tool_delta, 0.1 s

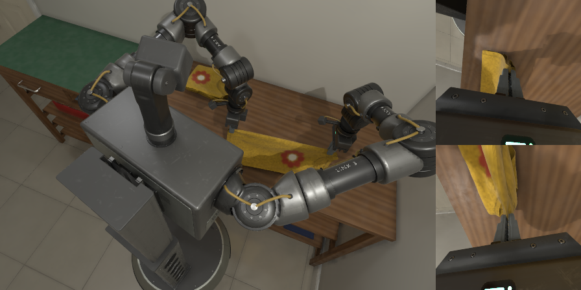R 471 829 516, -1 100 -5, 23 5 97, 4. L 94 829 608, -1 100 -4, 24 5 97, 4. Base. Camera 942, 4 84 54, 100 -4 0

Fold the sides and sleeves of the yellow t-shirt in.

R500513514503500500497 L500513514503500500498 B500500500
